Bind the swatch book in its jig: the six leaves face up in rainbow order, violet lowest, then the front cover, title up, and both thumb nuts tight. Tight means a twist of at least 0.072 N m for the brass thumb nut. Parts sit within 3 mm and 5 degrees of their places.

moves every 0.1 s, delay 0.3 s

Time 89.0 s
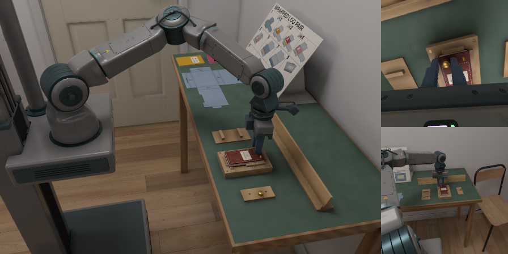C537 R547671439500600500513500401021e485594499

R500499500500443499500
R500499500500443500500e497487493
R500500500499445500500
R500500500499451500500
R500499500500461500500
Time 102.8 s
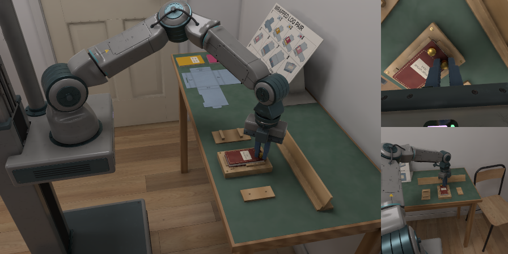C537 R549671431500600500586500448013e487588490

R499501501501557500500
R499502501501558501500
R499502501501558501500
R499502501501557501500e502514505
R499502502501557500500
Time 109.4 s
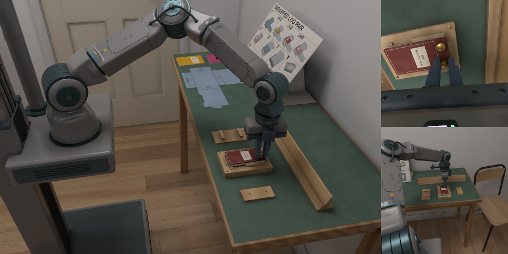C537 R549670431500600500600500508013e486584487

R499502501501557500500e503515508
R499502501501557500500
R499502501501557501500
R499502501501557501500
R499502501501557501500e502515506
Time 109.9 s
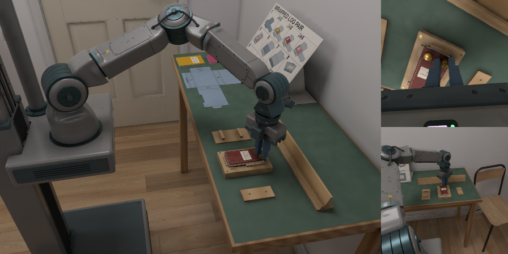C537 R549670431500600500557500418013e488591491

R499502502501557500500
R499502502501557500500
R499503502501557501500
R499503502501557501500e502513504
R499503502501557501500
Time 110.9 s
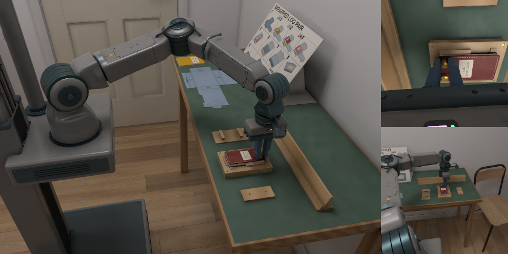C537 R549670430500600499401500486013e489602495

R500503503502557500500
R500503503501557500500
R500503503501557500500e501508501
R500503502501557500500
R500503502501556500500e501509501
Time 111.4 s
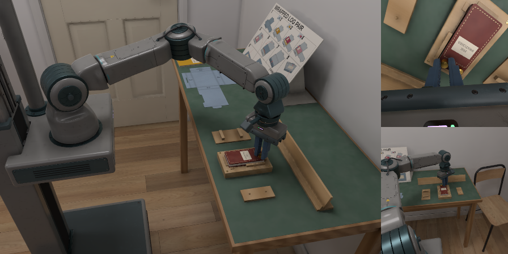C537 R549670431500600499436501577013e490606497

R500503502501549500500
R500503502501539500510
R500503502501523500508
R500501501501506500500
R500500500501487500500
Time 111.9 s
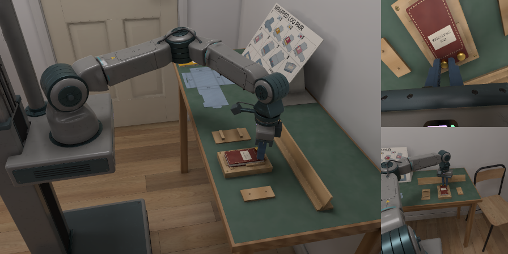C537 R549670431500600499521501598013e490610497

R500500500500471500500e500499500
R500500499500456500500
R498499499500447500500e500497499
R495500498500443501500
R498499500499442500500
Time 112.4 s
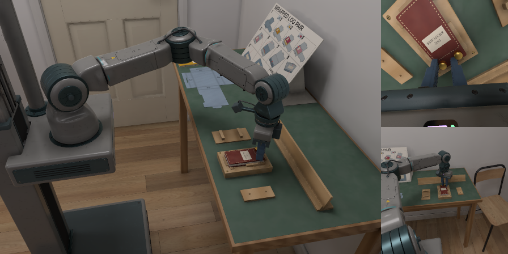C537 R549671431500600500535500594021e490609497

R501500501499443500500
R500499501500443500500e499495500
R500499500500443500500
R500500499499443500500
R500500500499443500500
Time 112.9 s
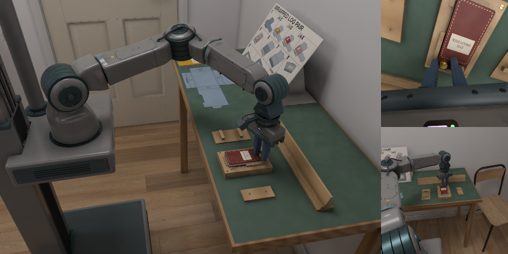C537 R549671431500600500445500583021e490606497

R500499500500443500500e499492498
R501500500500443500500
R501500500500443500500
R500499500500443500500e498491498
R500499500499443499500
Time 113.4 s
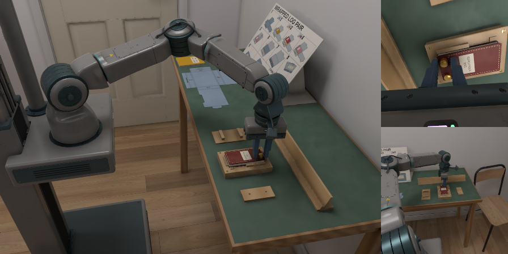C537 R549671431500600500401500486021e489602496

R500500500500443499500
R500499500500443500500e498489496
R500499499499443500500
R500500500499443500500
R500499500500443500500e498489495
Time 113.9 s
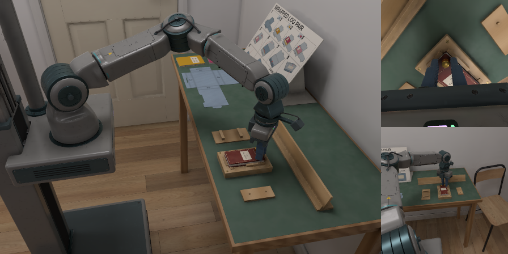C537 R549671431500600500451500413021e489597494

R500499499500443500500
R500500500499443500500
R500500500499443500500e498488494
R500500500500443500500
R500500499500444500500
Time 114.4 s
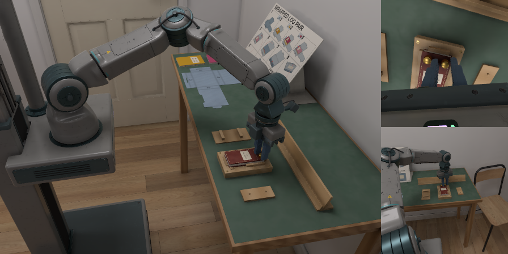C537 R549671431500600500557500418021e488592491

R500499499500451500500e498490493
R500499500499461500500
R500500501499477500500
hold
hold
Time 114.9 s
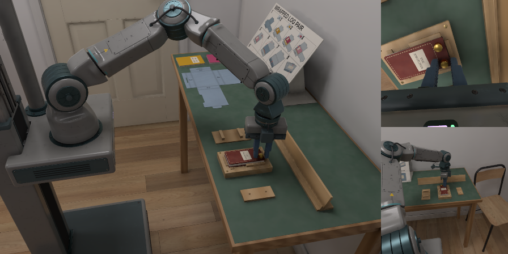C537 R549671431500600500600500494021e487585488

hold
R500500499500500500479
hold
R500500500
hold
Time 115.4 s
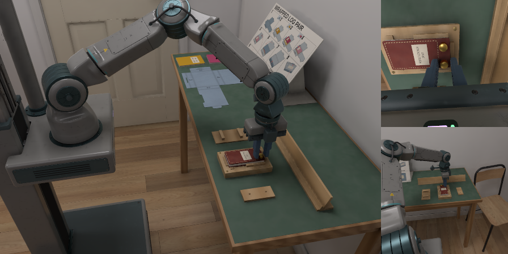C537 R549671431500600500598500522021e486584487

R500500500501508500500
R500500500501522500500
R500500500500537500500
R500501501500548500500e502513509
R500501501501554500500
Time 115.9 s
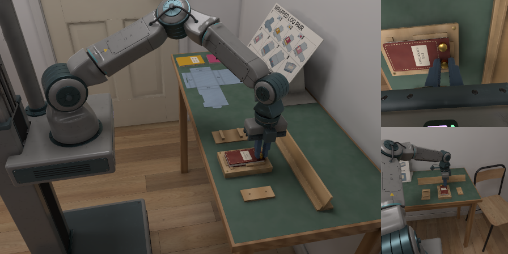C537 R549671431500600500598500518013e486584487

R500501500501557500500
R499501500501557500500e503515508
R499501500501557500500
R499502501501557500500
R499502501501557501500
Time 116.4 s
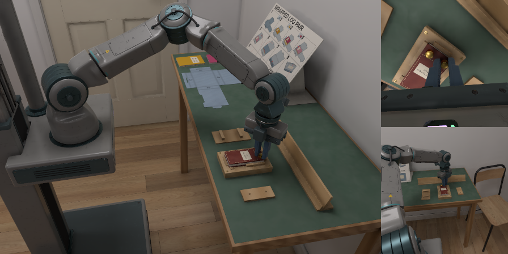C537 R549671431500600500579500439013e487589490

R498502501501557501500e502514506
R498502501501557501500
R498502502501557501500
R498502502501557501500
R498502502501557501500e501513505
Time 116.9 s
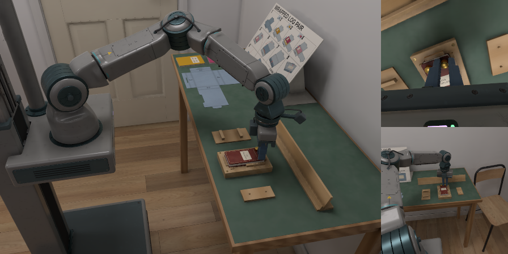C537 R549671431501600500490500401013e489596493

R498502502501557501500
R499502503501557501500
R499502503501557500500
R499502503501557500500e501512504
R499502503501557500500
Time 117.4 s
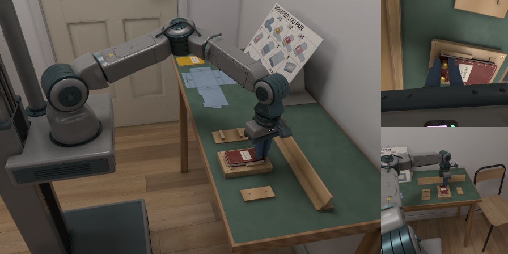C537 R549671430500600500406500466013e489601495

R500502503501556501500
R500502503501556500500
R500502503501557500500e501509502
R500502503501557500500
R500502503501557500500
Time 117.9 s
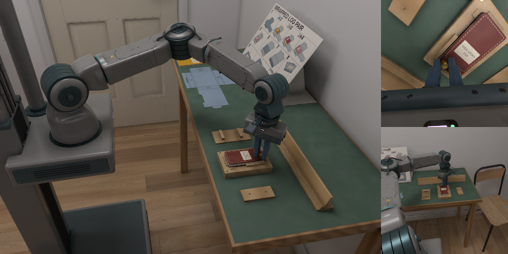C537 R549671430500600499422501562013e490606496

R500502503501557500500e501508501
R500502502502553500500
R500502502502545500500
R500502502501531500510
R500502502500515500508
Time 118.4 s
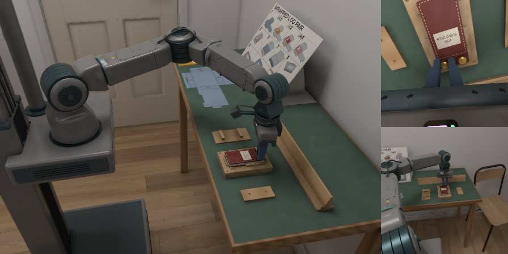C537 R549670431500600499512501599013e490609497

hold
hold
R500500499501492500500
R500500499500478500500
R500500499500463500500e500498499
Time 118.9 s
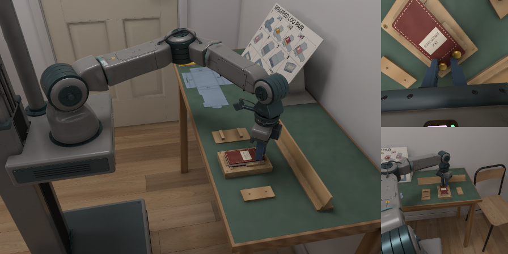C537 R549671432500600499547501588021e490610498

R500500500500451500500
R500500500500445500500e500497499
R500499501500443500500
R500499501499443500500
R501499500499443499500e499494500
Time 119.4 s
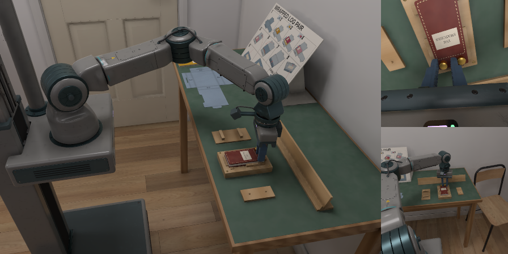C537 R549671431500600500492500600021e490609497

R500500500500443500500
R500500500500443500500
R500499500500443500500e499492498
R500499500499443500500
R500500500499443500500
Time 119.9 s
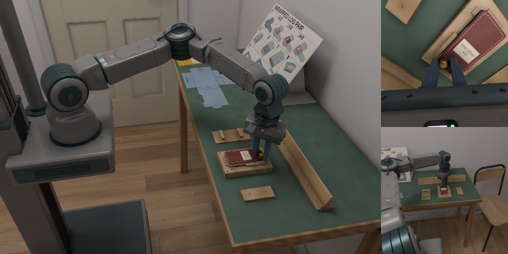C537 R549671431500600500416500554021e490606496

R500500500500443500500e499492498
R500500499500443500500
R500500500500443500500
R500499500500443499500e498490498
R500499500500443499500
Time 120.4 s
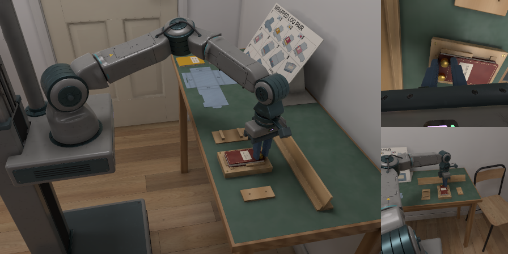C537 R549671431500600500415500448021e489602495

R500499499499443500500
R500500499499443500500
R500500500499443500500e498490496
R500500500500443500500
R500499500500443500500
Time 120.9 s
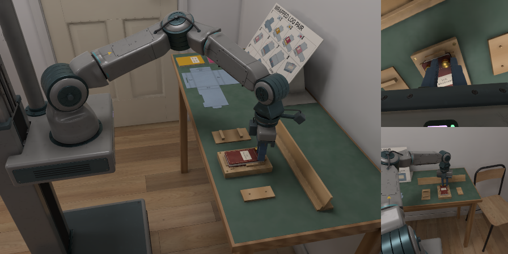C537 R549671431500600500500500400021e489596494

R500499500500443500500e498488495
R500499500499443500500
R500500500499443500500
R500500499500448500500
R500499499500455500500e498491494
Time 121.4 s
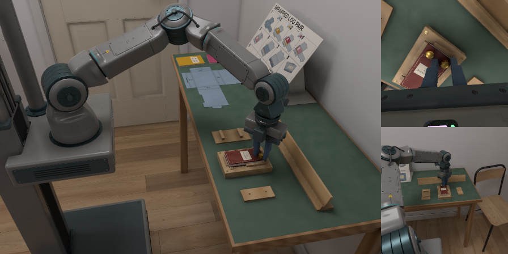C537 R549671431500600500585500448021e488590491

R500499500500469500500
R500500501500485500500
hold
hold
hold
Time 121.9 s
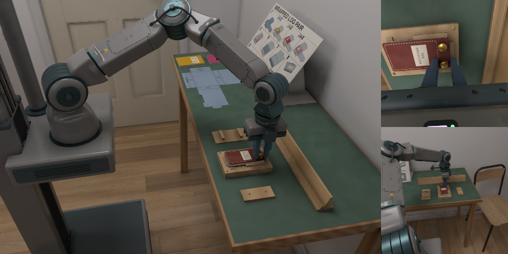C537 R549671431500600500598500518021e487585488

R500500500500500500479
hold
hold
hold
R500500500500508500500
R500500500500522500500
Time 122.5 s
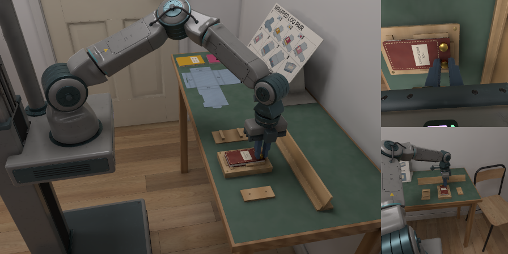C537 R549671431500600500598500522013e487585487

R499500500500537500500
R499501500500548500500e502513508
R500501500501554500500
R500501500501557500500
R499501500501557500500e503515508
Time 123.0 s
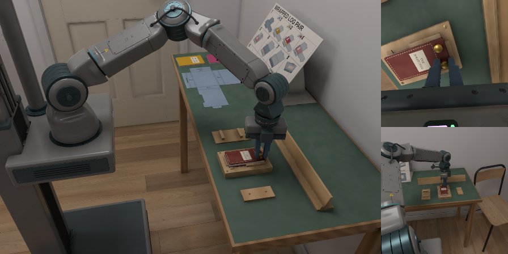C537 R549671431500600500600500494013e487586488

R499501501500557500500
R499501501500557501500
R499502501501557501500
R499502501501557500500e502512505
R499502501501557500500
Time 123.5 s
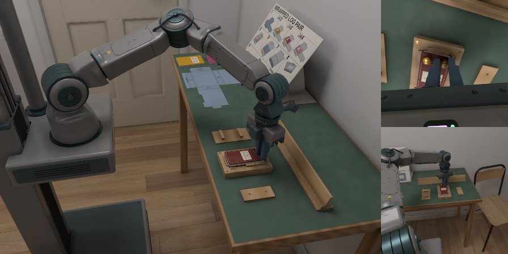C537 R549671431500600500540499408013e488593492

R499502502501557500500
R498502502501557501500e501512504
R499502502501557501500
R499502502501557501500
R499502503501557500500e501510504
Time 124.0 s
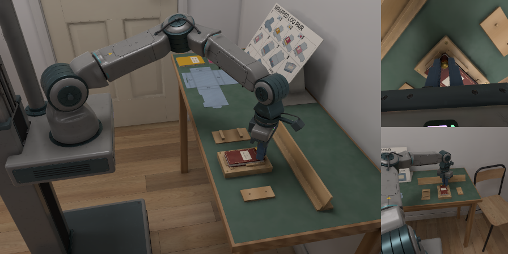C537 R549671431501600499442500418013e489598494

R499502503501557500500
R499502503501557500500
R499502503501556500500e501511503
R500502502501557500500
R499502501501557501500
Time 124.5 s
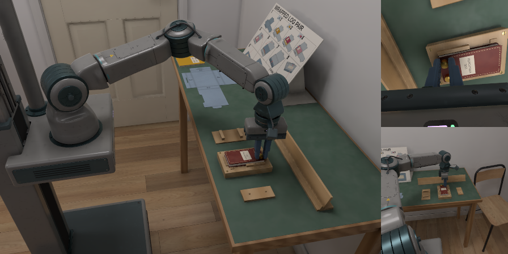C537 R549671430500600499400500507013e490603496

R499502501502557501500
R498502501502557500500e501508501
R498502502501558500500
R498502502501558501500
R499502502501553501500e501506500
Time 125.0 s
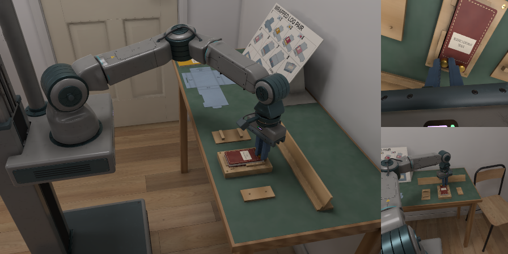C537 R549671431500600500452500588014e490607497

R499502502501545500500
R500501502501532500500
R500501502501516500500
hold
hold
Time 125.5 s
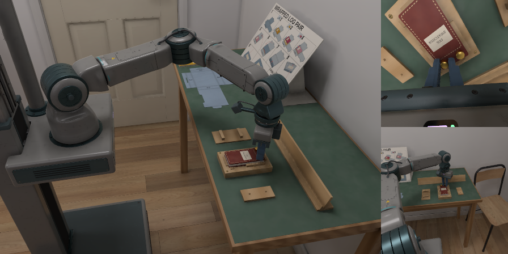C537 R549671431500600499540501592014e490610497

R500501502500500500510
R500501502500500500508
R500501501
hold
R500499499
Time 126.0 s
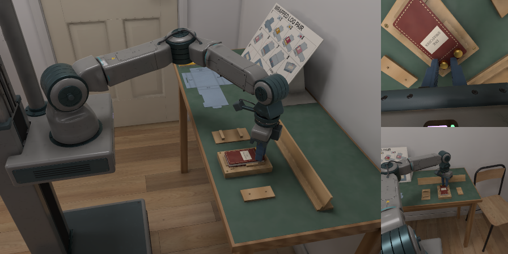C537 R549671431500600499548500588022e490610497

R500493500
R499485500500498500513
R495475499500494500500e498488500
R490468498500489500524e496484502
R486468497500485500500e495483503
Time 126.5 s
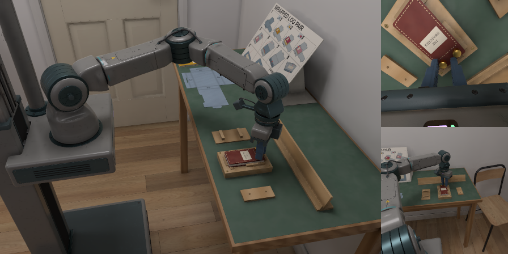C537 R549669431500600500547500588021e490610497

R484472497500482500518
R483476497500481501500
R484477497500481500509
R487481497500484500500
R491486498500489500500
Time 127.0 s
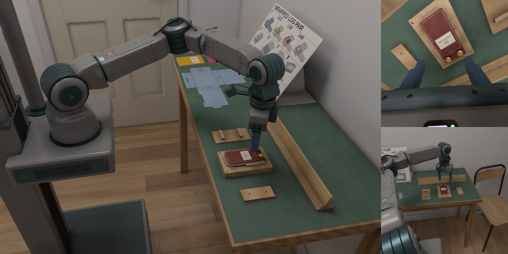C537 R543655430500600500525500597071e488602499

R495492499500494501500
R498497499
hold
hold
hold
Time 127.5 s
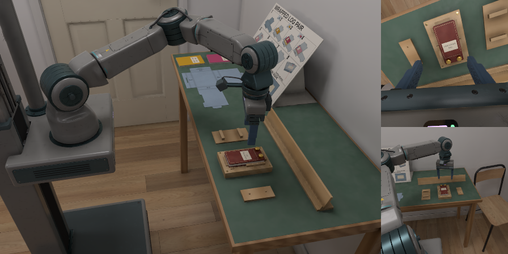C537 R538647429500600500504500600080e485595500

hold
hold
hold
hold
hold
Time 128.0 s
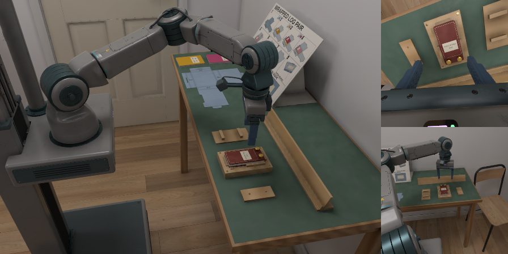C537 R538648429500600500504500600080e485595499

hold
hold
hold
hold
hold
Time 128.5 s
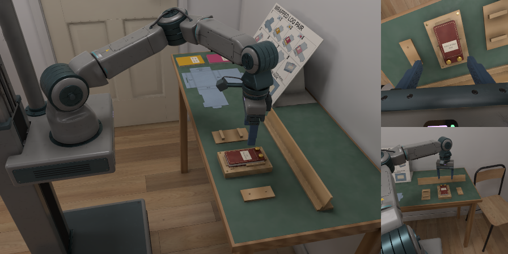C537 R538648429500600500504500600080e485595499

done
